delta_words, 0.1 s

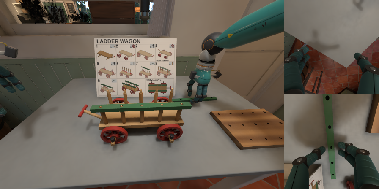R 251 284 378, -1 100 1, 8 1 -100, 31, tips 0 -25 146, 12 23 147, -12 24 147. L -396 170 223, 0 100 1, 58 0 -82, 118, tips 0 69 145, 12 -67 147, -12 -67 147. Base. Head -3 36. Camera 1051, 0 58 81, 100 0 0

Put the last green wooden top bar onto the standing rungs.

R down 8 away 1 tipaway 0 close 12t500509500i500491500m500492500 L right 0 open 1t500500500i500500500m500500500 E500500
